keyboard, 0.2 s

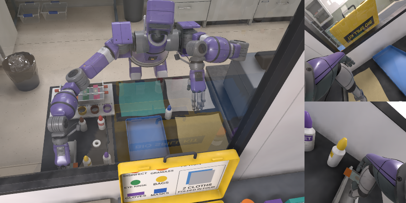R -329 1159 569, 0 100 -1, 16 -1 -99, 20, tips 17 23 106, 17 71 107, 7 43 74, -10 40 66. L 222 907 794, 0 100 0, -16 0 99, 96, tips 15 12 123, 21 -106 124, 4 -106 125, -13 -107 122. Base. Camera 1169, 4 76 64, 100 -5 0

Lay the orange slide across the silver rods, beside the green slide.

R> f2 x1
